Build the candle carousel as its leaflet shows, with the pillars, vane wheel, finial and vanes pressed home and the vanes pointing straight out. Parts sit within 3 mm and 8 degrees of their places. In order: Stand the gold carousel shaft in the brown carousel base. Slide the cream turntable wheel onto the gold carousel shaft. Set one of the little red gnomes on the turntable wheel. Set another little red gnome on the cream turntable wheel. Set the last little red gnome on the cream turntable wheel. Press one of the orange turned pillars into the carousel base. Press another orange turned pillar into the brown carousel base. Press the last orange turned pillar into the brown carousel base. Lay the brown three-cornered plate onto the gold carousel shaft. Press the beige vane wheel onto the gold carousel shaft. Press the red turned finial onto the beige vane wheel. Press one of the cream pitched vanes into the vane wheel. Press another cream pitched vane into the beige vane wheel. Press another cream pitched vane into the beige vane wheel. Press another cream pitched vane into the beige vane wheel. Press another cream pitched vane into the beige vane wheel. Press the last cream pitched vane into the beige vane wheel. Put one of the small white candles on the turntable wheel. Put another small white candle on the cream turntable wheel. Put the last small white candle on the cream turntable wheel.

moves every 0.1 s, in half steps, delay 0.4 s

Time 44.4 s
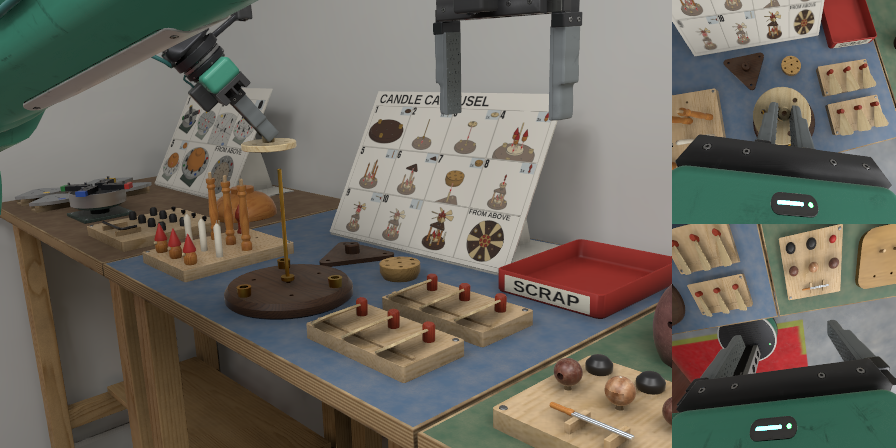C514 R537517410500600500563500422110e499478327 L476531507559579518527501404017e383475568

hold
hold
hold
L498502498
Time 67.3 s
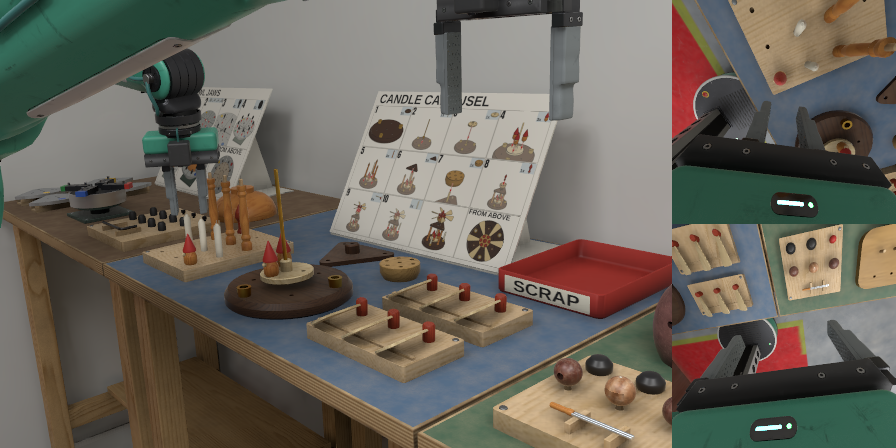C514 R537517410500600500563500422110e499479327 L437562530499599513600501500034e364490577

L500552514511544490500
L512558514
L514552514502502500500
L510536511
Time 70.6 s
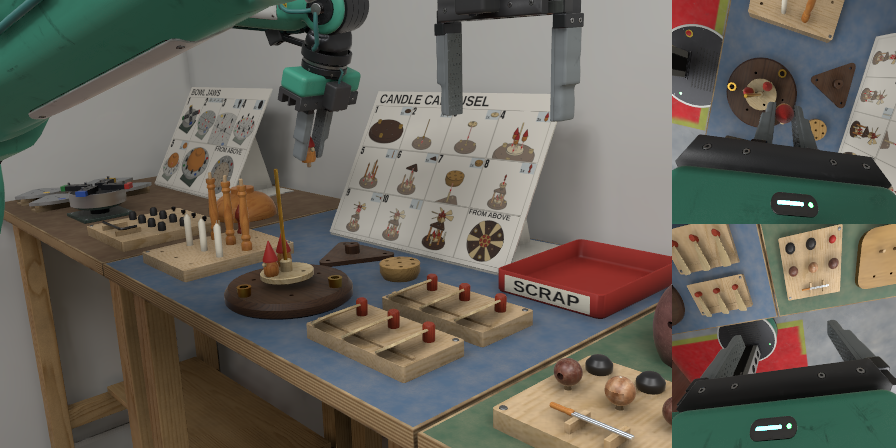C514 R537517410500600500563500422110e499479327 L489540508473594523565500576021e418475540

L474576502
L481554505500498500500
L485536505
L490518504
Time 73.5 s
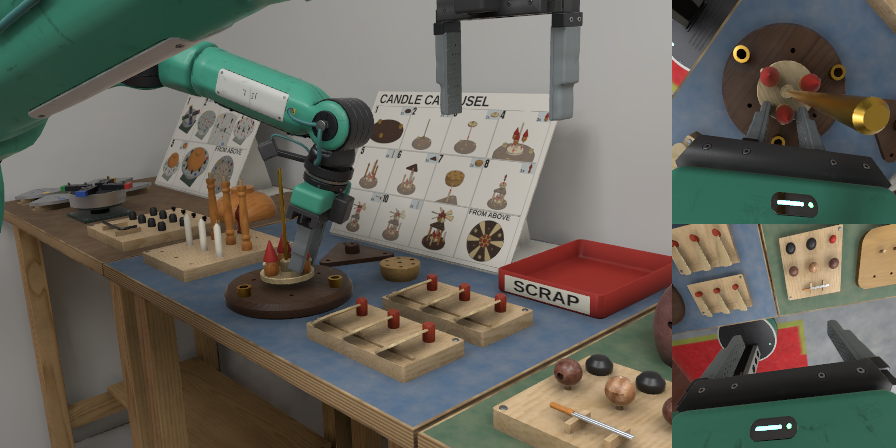C514 R537517410500600500563500422110e499479327 L483577501468594513536500593034e424497539

L513450496
L518438497
L517438505500500498500
L514440538497500494500
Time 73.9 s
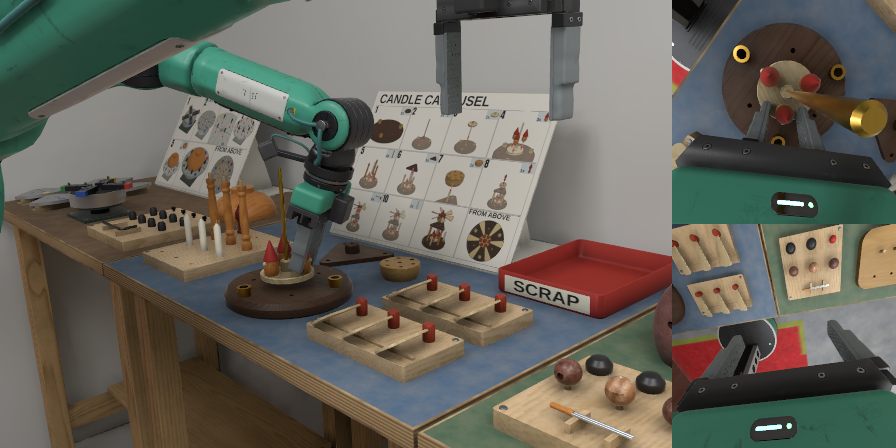C514 R537517410500600500563500422110e499479327 L483577501467594513536500593034e424497539

L510442571496500490500e474470527
L497446596496500487500e455470546
L483452606495500485500e441474558
L465460607493500485500
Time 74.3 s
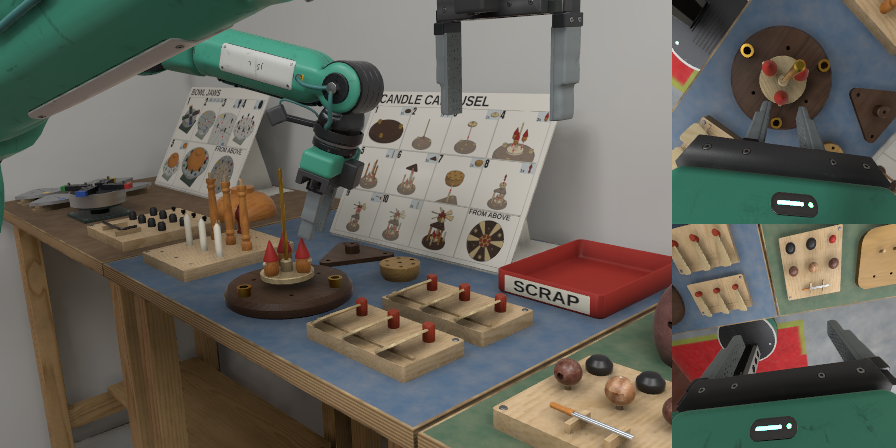C514 R537517410500600500563500422110e499479327 L488564501469594512536500593034e425491537

L450466601493500485500
L434472594495500483500
L421480586495498483500
L409490574493498485500
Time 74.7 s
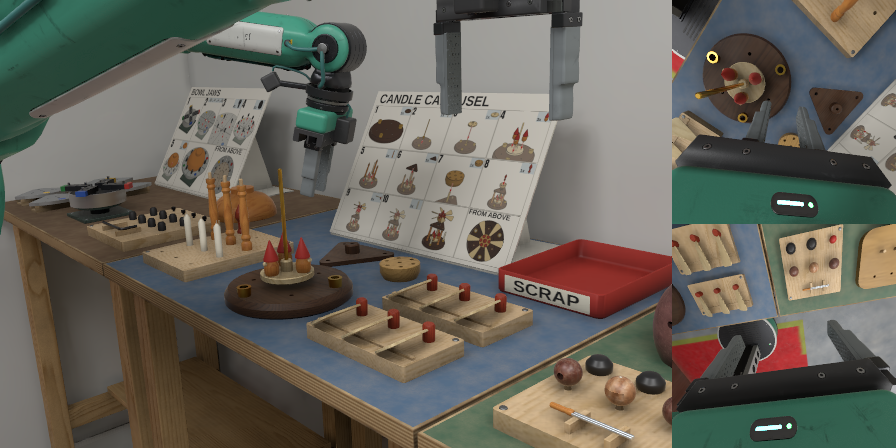C514 R537517411500600500563500422110e499479327 L488553523478597508536500593034e414484548

L405498562493500485500
L412512545496500488500e395510540
L428528528499500492500
L460542513499500496500
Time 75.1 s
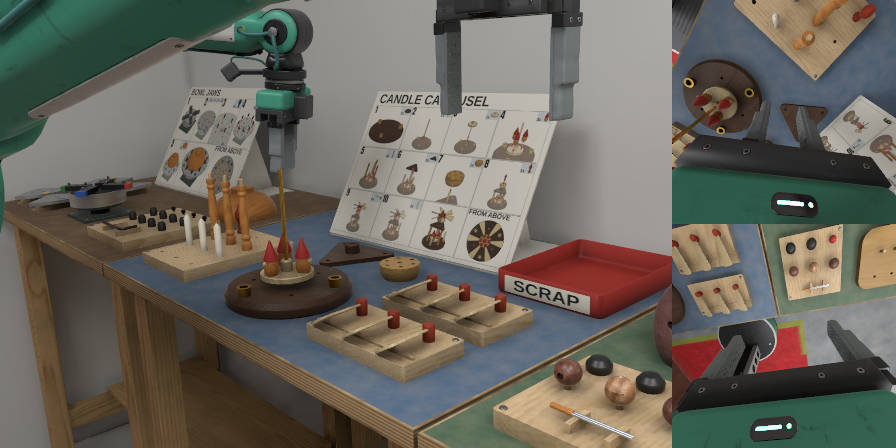C514 R537517410500600500563500422110e499479327 L473548543491600503536500593034e392482565

L485552505
L496548501
L498536500
L498518500
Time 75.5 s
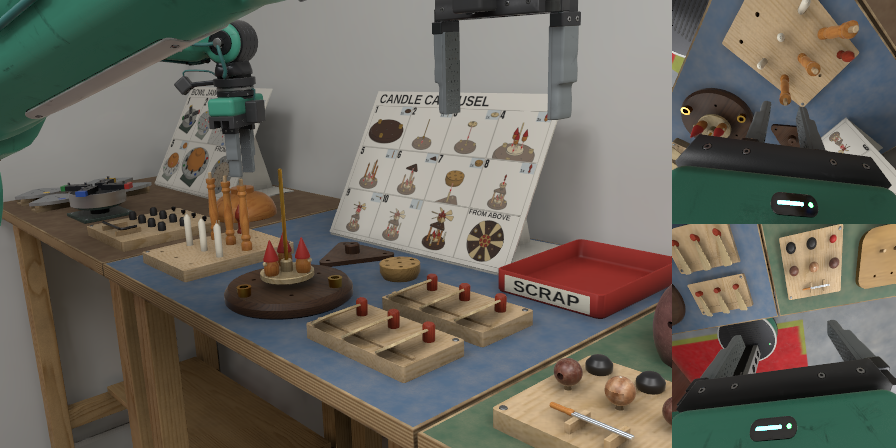C514 R537517410500600500563500422110e499479327 L456552553499600501536500593034e368484575

hold
hold
hold
L498498500498500500466
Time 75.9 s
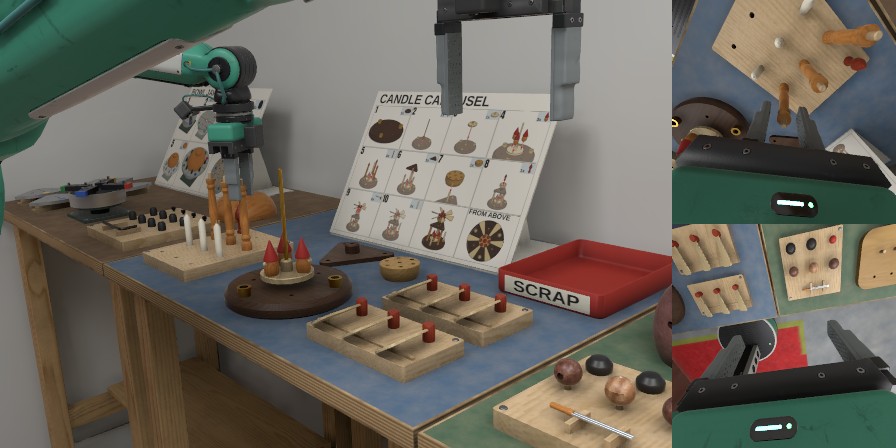C514 R537517411500600500563500422110e499479327 L456562553499600500536500593034e367489577

hold
hold
hold
hold
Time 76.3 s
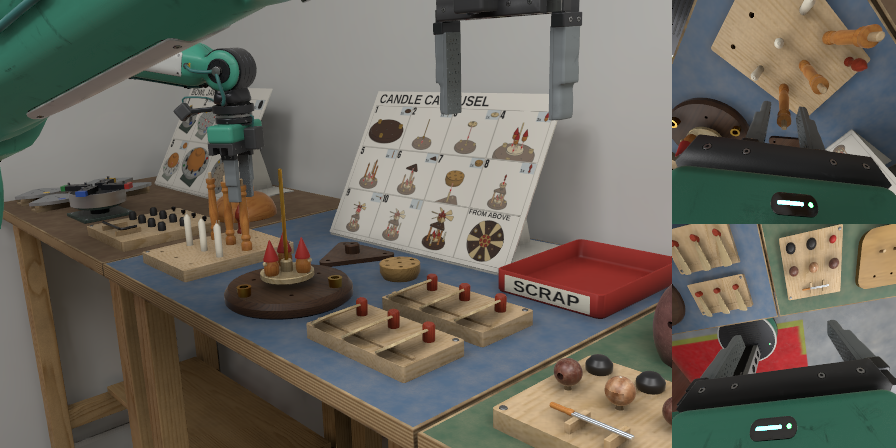C514 R537517410500600500563500422110e499479327 L456562553499600500536500593034e367490577

hold
L498476500
L499452496
L502440475500506500500
L506438450500512500500e520466489
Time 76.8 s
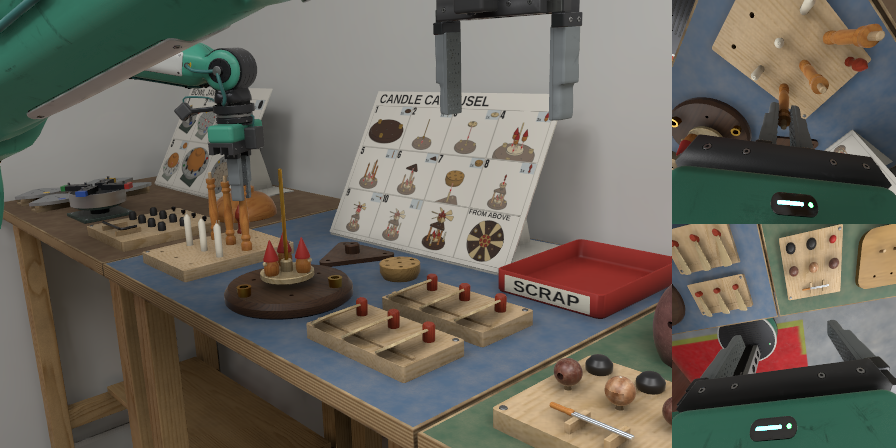C514 R537517410500600500563500422110e499479327 L456562553499600500536501593015e367490577

L513448421500518500500e536468484
L520462399500522500500e551474479
L523480391500524500500e561482476
L522492389500524500500
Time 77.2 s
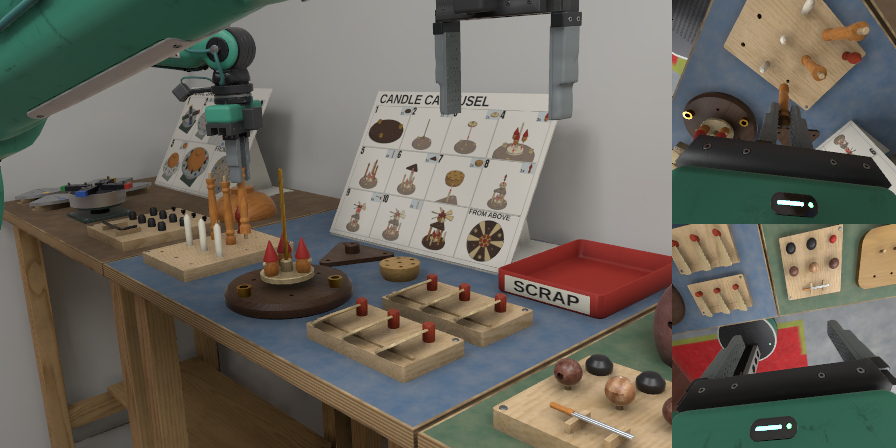C514 R537517411500600500563500422110e499479327 L457552549499600500539501592015e368486576

L518508398498522500500
L514520413498520500500
L510532436500516498500
L505540459500510498500
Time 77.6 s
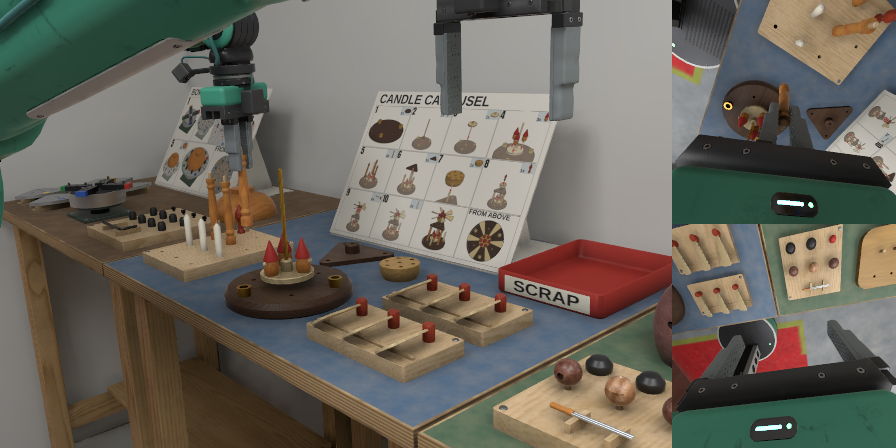C514 R537517410500600500563500422110e499479327 L461545527499600501554500584015e377480571

L501540480
L499532494
L498518500
hold
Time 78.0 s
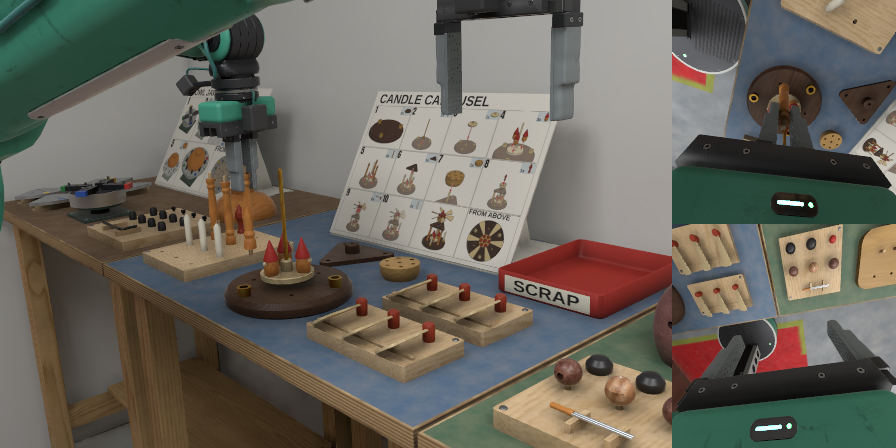C514 R537517410500600500563500422110e499479327 L464551510499600501565500576015e390481566

hold
L496498501
L496502501
L496504503
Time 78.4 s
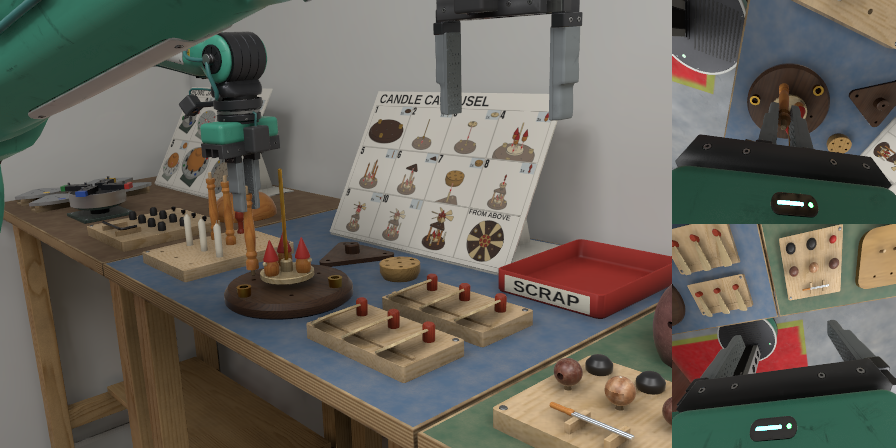C514 R537517411500600500563500422110e499479327 L464557508499600500565501576015e392485565

L496506503
L498508500
L498510498
L498510498
L496510501e506500497
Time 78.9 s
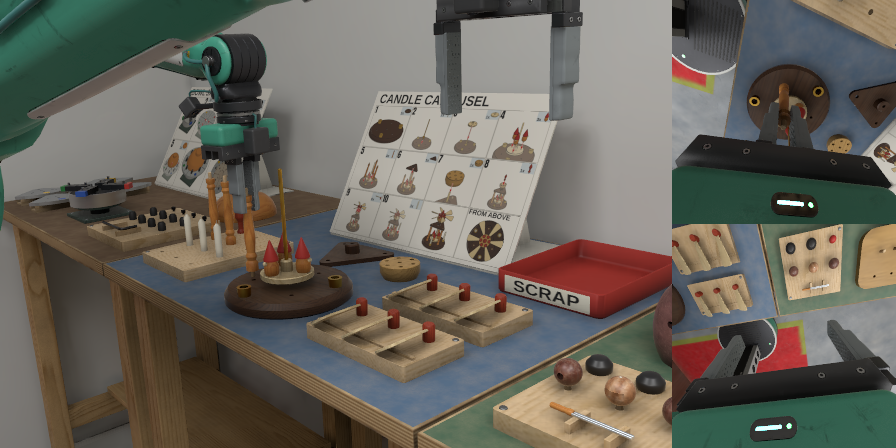C514 R537517410500600500563500422110e499479327 L464558509499600500565501576015e392485566

L496510501
L496508501500500500500
L496506501
hold
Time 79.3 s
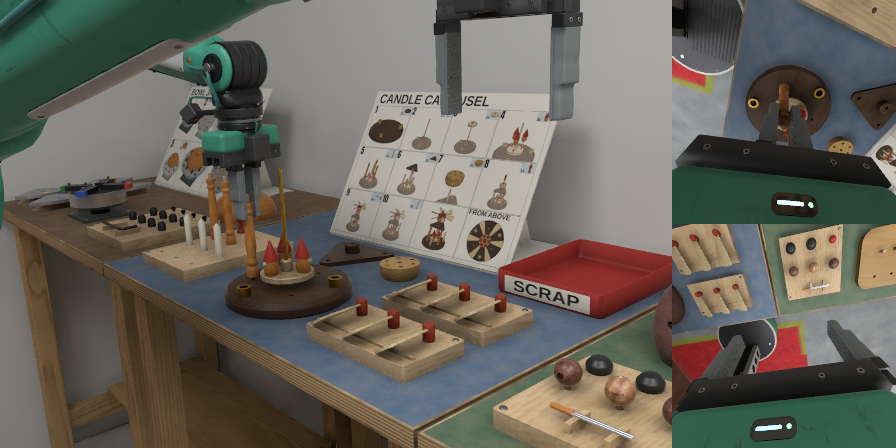C514 R537517410500600500563500422110e499479327 L464560508499600500565501576015e393486566

hold
L496512501
L496518501
L496518501
hold
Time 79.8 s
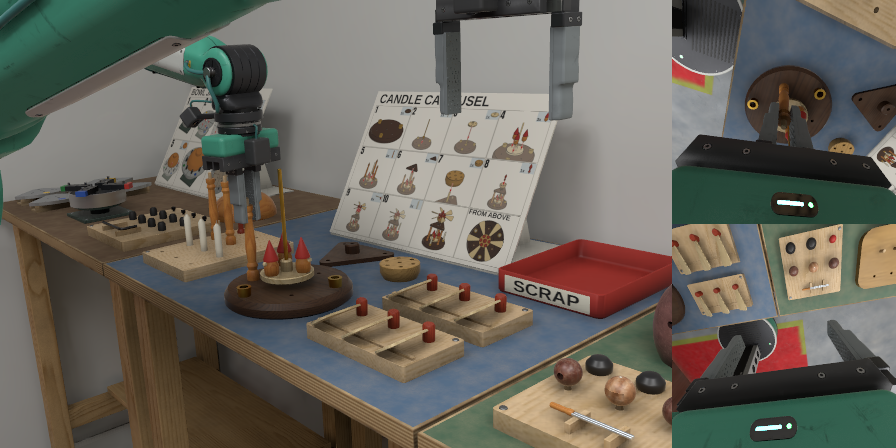C514 R537517410500600500563500422110e499479327 L464561508499600500565500576015e393486565

L496508501
L496500501
L496498501
hold
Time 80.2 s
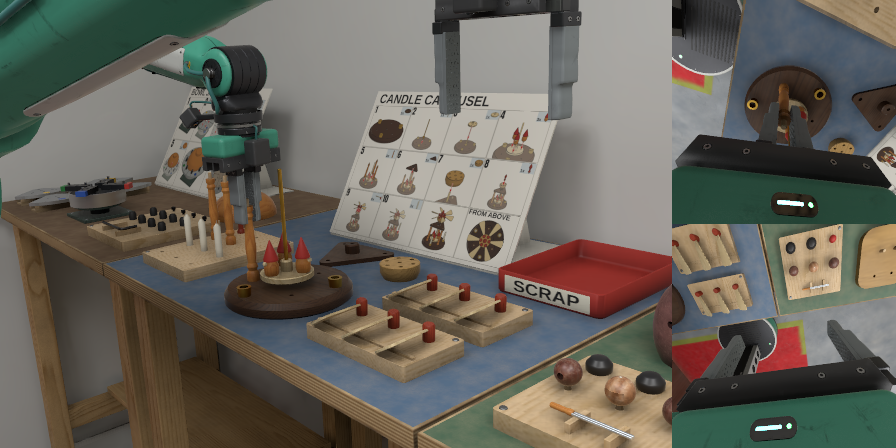C514 R537517410500600500563500422110e499479327 L464561508499600501565500576015e393486565

hold
hold
L496498501500500500517
hold
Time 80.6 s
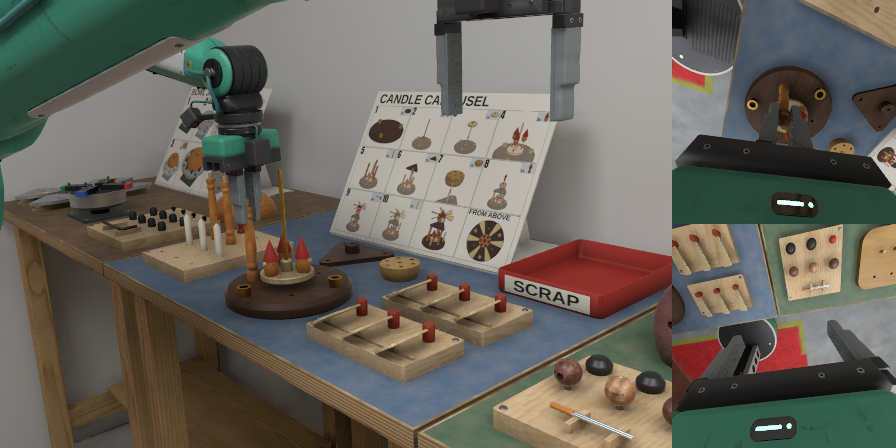C514 R537517411500600500563500422110e499479327 L464561509499600500565500576015e393486565

hold
hold
hold
hold
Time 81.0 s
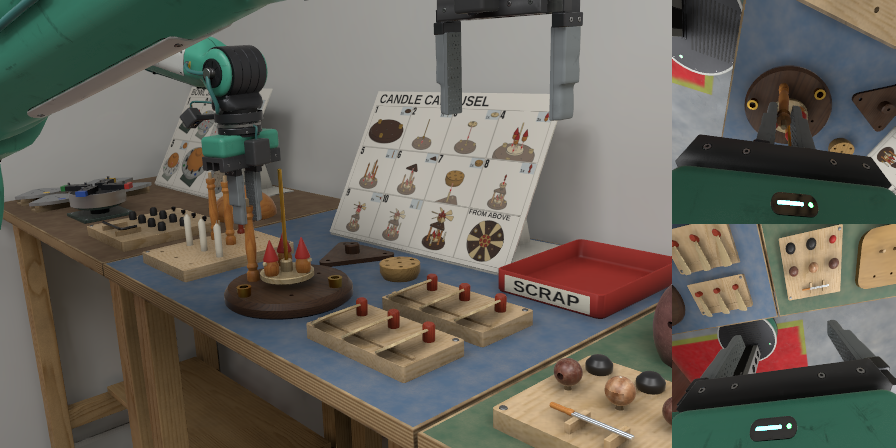C514 R537517410500600500563500422110e499479327 L464561509499600500565500576029e393486566

L498474500
L496448501
L495432505
L490428516500502500500
L481436548500506500500
L471450580500508500500
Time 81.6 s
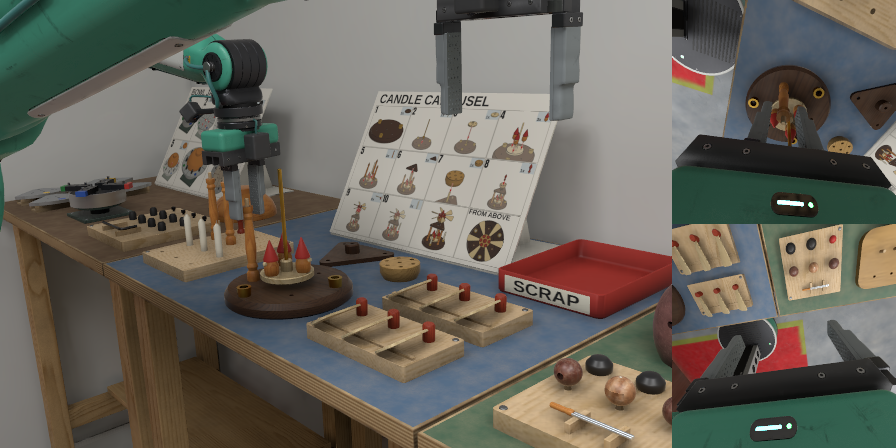C514 R537517411500600500563500422110e499479327 L464558509499600500565501576032e393485565

L462466603500508500500e426496528
L460480612500510500500e424506529
L458492614500512500500e425514526
L458502614500510500500e433516521
